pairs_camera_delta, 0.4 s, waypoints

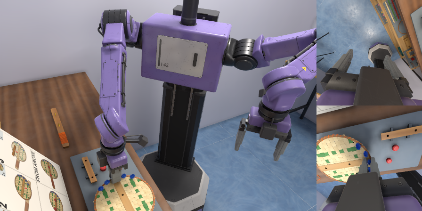R -135 220 783, -6 81 58, -48 -53 70, 12. L 274 123 699, -6 81 58, -95 -23 22, 94. Base. Camera 712, 6 -81 -58

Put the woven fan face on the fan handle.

R: position x=-92 y=-70 z=+87 rotation rx=-0.1 ry=+0.0 rz=+0.0 grip=-12 | L: position x=+0 y=+0 z=+0 | base forward=+0 left=+0 turn_left=+0.0
